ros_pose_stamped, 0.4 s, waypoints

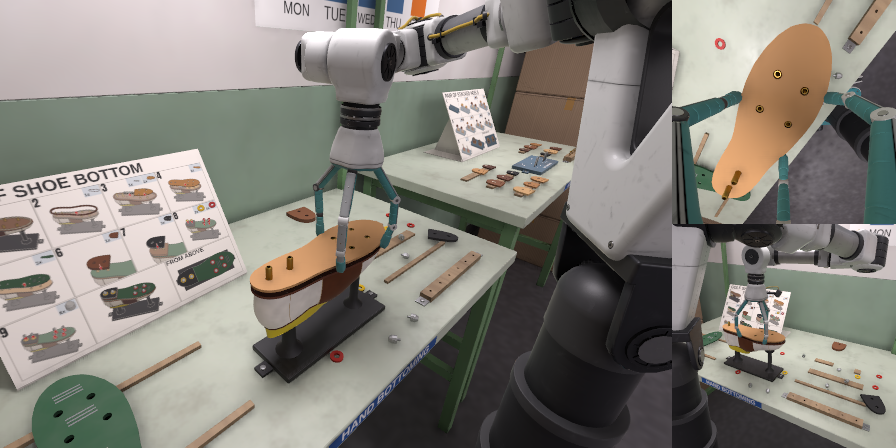R 292 -201 178, 1 2 -100, -82 57 1, 118, tips 0 -69 199, 56 32 200, -55 31 200. Base. Camera 257 318 482, 10 -89 -45, -99 -14 5
pose: {position: {x: 0.2922, y: -0.2013, z: 0.1777}, orientation: {x: -0.465, y: 0.885, z: 0.007, w: 0.007}}
gripper: {position: 0.1184}
thumb: {thumb_x: 0.0000, thumb_y: -0.0688, thumb_z: 0.1989}
index: {index_x: 0.0563, index_y: 0.0318, index_z: 0.1999}
middle: {middle_x: -0.0553, middle_y: 0.0309, middle_z: 0.2002}
base: {forward: 0.0000, left: 0.0000, turn_left: 0.000}

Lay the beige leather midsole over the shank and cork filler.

pose: {position: {x: 0.2924, y: -0.2007, z: 0.1691}, orientation: {x: -0.467, y: 0.884, z: 0.006, w: 0.004}}
gripper: {position: 0.1032}
thumb: {thumb_x: 0.0000, thumb_y: -0.0623, thumb_z: 0.1994}
index: {index_x: 0.0528, index_y: 0.0273, index_z: 0.1999}
middle: {middle_x: -0.0533, middle_y: 0.0274, middle_z: 0.2002}
base: {forward: 0.0000, left: -0.0003, turn_left: 0.000}
